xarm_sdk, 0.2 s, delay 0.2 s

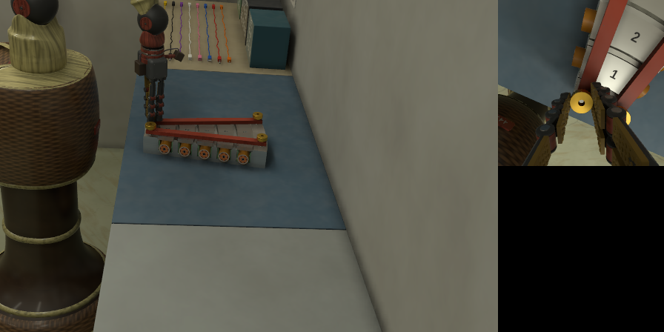R 386 -100 96, 0 1 -100, 59 -81 0, 27. Base. Camera 657 -1738 935, 1 86 -51, 99 4 10
arm.set_servo_cartesian([385.7, -99.7, 96.3, -179.7, -0.5, 35.8])
arm.set_gripper_position(176)
base.move(0.0, 0.0, 0.0)

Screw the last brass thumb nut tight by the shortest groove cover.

arm.set_servo_cartesian([385.3, -101.4, 97.7, -179.7, 0.0, 0.5])
arm.set_gripper_position(272)
base.move(-0.1, 0.1, 0.0)
